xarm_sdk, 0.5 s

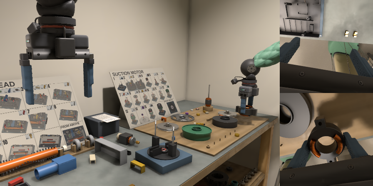R 561 -565 906, 0 0 -100, 11 -99 0, 72. L 456 405 1108, 0 0 -100, 0 -100 0, 110. Base. Camera -29 580 1204, 77 -61 -18, -62 -79 1
right.set_servo_cartesian([560.8, -564.6, 905.7, 179.7, 0.0, 6.3])
right.set_gripper_position(555)
left.set_servo_cartesian([455.6, 404.6, 1107.9, -179.9, 0.1, 0.0])
left.set_gripper_position(850)
base.move(0.0, 0.0, 0.0)

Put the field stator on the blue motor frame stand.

right.set_servo_cartesian([556.1, -441.5, 929.6, 180.0, -0.1, 5.1])
right.set_gripper_position(477)
left.set_servo_cartesian([456.8, 405.7, 1106.9, -179.9, 0.1, 0.0])
base.move(0.0, -0.1, 0.0)
